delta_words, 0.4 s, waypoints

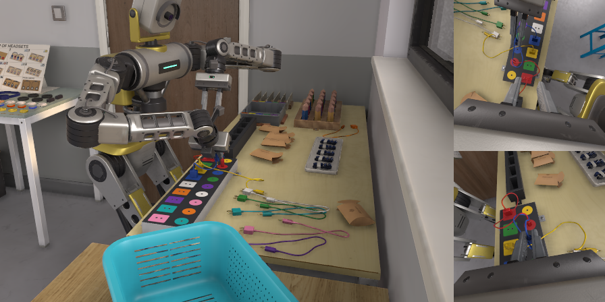R -29 471 1267, 20 68 71, 96 0 -26, 11. L -54 370 1402, -11 91 -41, -97 0 26, 33. Base. Camera 1320, 0 34 94, 100 0 0

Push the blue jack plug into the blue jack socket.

R down 7 near 1 tipaway 0 close 11 L right 0 B500500500
